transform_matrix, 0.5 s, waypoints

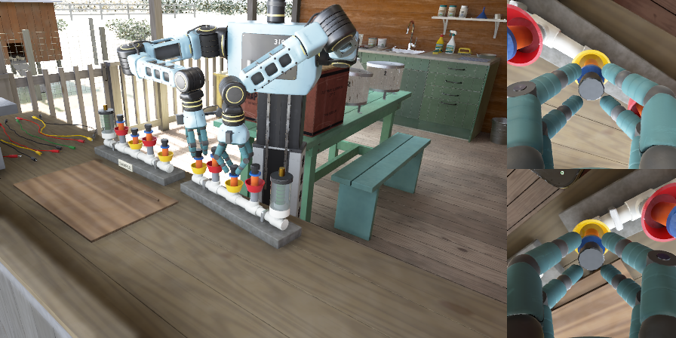R 378 -149 1027, -5 6 -100, 82 58 -1, 18, tips 19 -17 131, 19 17 131, -19 17 131, -19 -17 131. L 460 3 1027, -8 -1 -100, -4 100 0, 18, tips 18 17 131, 19 -17 131, -19 -17 131, -19 17 131. Base. Camera 1413 355 1465, -88 -27 -40, -31 95 3
right matrix: -0.573 0.817 -0.055 0.378 0.815 0.576 0.064 -0.149 0.084 -0.008 -0.996 1.027; gripper: 0.018; thumb: 0.019 -0.017 0.131; index: 0.019 0.017 0.131; middle: -0.019 0.017 0.131; ring: -0.019 -0.017 0.131
left matrix: -0.996 -0.043 -0.082 0.460 -0.043 0.999 -0.005 0.003 0.082 -0.002 -0.997 1.027; gripper: 0.018; thumb: 0.018 0.017 0.131; index: 0.019 -0.017 0.131; middle: -0.019 -0.017 0.131; ring: -0.019 0.017 0.131
base: 0.000 0.000 0.000

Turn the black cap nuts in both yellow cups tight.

right matrix: -0.786 0.613 -0.078 0.377 0.611 0.790 0.053 -0.149 0.094 -0.006 -0.996 1.026
left matrix: -0.942 -0.325 -0.079 0.459 -0.324 0.946 -0.028 0.003 0.083 -0.001 -0.997 1.027; gripper: 0.019; thumb: 0.018 0.016 0.131; ring: -0.019 0.018 0.131
